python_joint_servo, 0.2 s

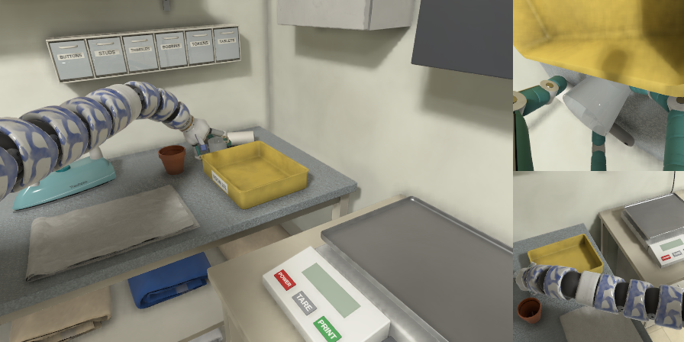R joints -10 27 11 2 -23 -18 -80, 1074 -439 877, 51 -47 -72, 33 88 -35, 80, tips 0 -49 147, 41 24 146, -41 24 146. Torso joints 488. Camera -9 -560 1321, 89 -1 -45, -4 -100 -4
arm.servo_j([-0.178, 0.475, 0.198, 0.036, -0.402, -0.312, -1.405])
arm.gripper.move(0.080)
arm.move_thumb(0.000, -0.049, 0.147)
arm.move_index(0.041, 0.024, 0.146)
arm.move_middle(-0.041, 0.024, 0.146)
torso.move(0.488)

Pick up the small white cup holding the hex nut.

arm.servo_j([-0.161, 0.477, 0.188, 0.029, -0.412, -0.305, -1.394])
arm.gripper.move(0.076)
arm.move_thumb(0.000, -0.047, 0.147)
arm.move_index(0.040, 0.023, 0.146)
arm.move_middle(-0.040, 0.023, 0.146)
